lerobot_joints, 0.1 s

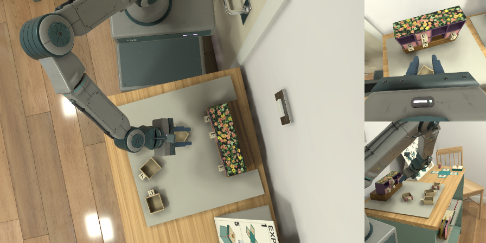R joints 51 49 56 114 12 38 76, 518 89 930, 2 72 -70, 100 -2 0, 34. Torso joints 515. Camera 559 80 2214, -7 0 -100, 9 100 -1
{"j1.pos": 51.0, "j2.pos": 48.8, "j3.pos": 55.8, "j4.pos": 114.2, "j5.pos": 11.9, "j6.pos": 37.7, "j7.pos": 75.9, "grip.pos": 30, "t1.pos": 514.7}

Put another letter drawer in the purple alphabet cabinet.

{"j1.pos": 62.9, "j2.pos": 49.7, "j3.pos": 59.1, "j4.pos": 124.3, "j5.pos": 16.7, "j6.pos": 25.3, "j7.pos": 74.7, "grip.pos": 30, "t1.pos": 514.7}
